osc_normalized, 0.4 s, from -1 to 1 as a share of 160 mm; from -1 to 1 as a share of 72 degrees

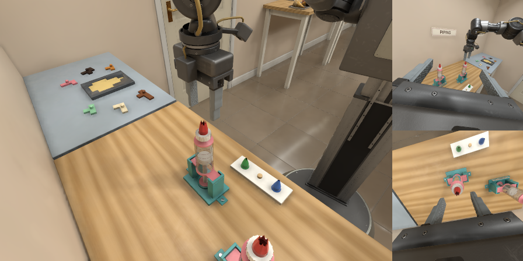R 634 -326 284, 0 0 -100, 17 99 0, 58. L 471 137 459, 53 -84 -7, -84 -53 -9, 110. Base. Camera 903 -94 536, -54 -52 -67, -66 75 -6

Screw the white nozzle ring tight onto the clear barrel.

[-0.001, -0.004, 0.007, 0.000, 0.000, 0.000, -0.06, 0.000, 0.000, 0.000, 0.000, 0.000, 0.000, -1.00, 0.000, 0.000, 0.000]
